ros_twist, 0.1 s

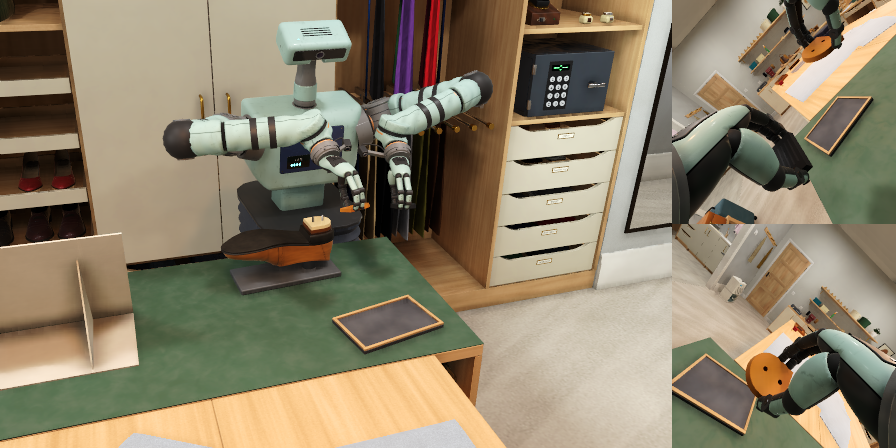R 583 -86 234, 36 11 -93, 93 5 36, 47, tips 13 8 105, 18 68 105, 3 69 105. L 509 66 183, 32 -12 -94, -93 16 -33, 45, tips 12 -12 105, 17 -68 105, 3 -69 105. Base. Camera 1745 -621 785, -83 36 -42, 39 92 2

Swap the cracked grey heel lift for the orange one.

right_twist: {linear: {x: -0.217, y: -0.038, z: -0.026}, angular: {x: -0.06, y: 0.32, z: -0.07}}
right_gripper: {position: 0.033}
right_thumb: {thumb_x: 0.000, thumb_y: 0.000, thumb_z: 0.000}
right_index: {index_x: 0.000, index_y: 0.000, index_z: 0.000}
right_middle: {middle_x: 0.000, middle_y: 0.000, middle_z: 0.000}
left_twist: {linear: {x: 0.000, y: 0.000, z: 0.000}, angular: {x: 0.00, y: 0.00, z: 0.00}}
left_gripper: {position: 0.030}
left_thumb: {thumb_x: 0.000, thumb_y: 0.000, thumb_z: 0.000}
left_index: {index_x: 0.000, index_y: 0.000, index_z: 0.000}
left_middle: {middle_x: 0.000, middle_y: 0.000, middle_z: 0.000}
cmd_vel: {linear: {x: 0.000, y: 0.000}, angular: {z: 0.00}}
